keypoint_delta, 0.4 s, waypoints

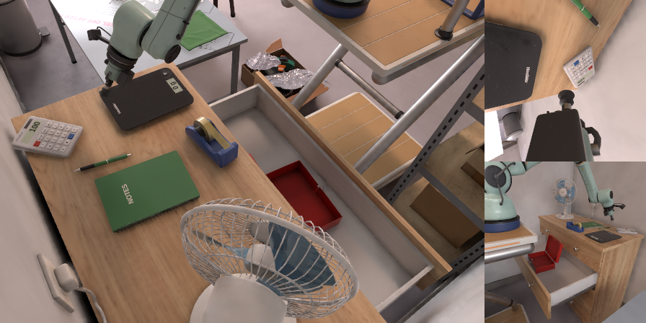R -299 688 681, -49 82 -29, -27 -45 -85, 40. Camera 1127, 5 81 58, 100 -6 0

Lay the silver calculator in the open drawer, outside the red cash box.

R428531492501499488486489501
